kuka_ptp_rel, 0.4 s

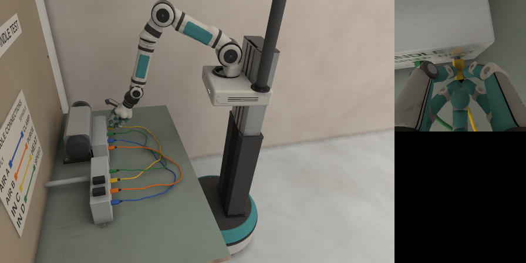R joints 4 57 108 -8 -17 146, 648 -34 73, 52 0 -86, -68 -61 -41, 19, tips 0 -21 147, 19 -6 147, 5 9 145, 12 -17 93, -7 1 143. Torso joints 863. Base. Camera 422 1256 904, -15 -82 -56, -99 14 7

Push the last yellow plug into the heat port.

PTP_REL {A1 2.74, A2 3.44, A3 0.47, A4 -9.51, A5 -15.76, A6 1.67}
GRIP(5.9)
SET_little({little_x -0.7, little_y -1.2, little_z 0.6})
SET_base({forward -0.3, left -0.1, turn_left -0.02})
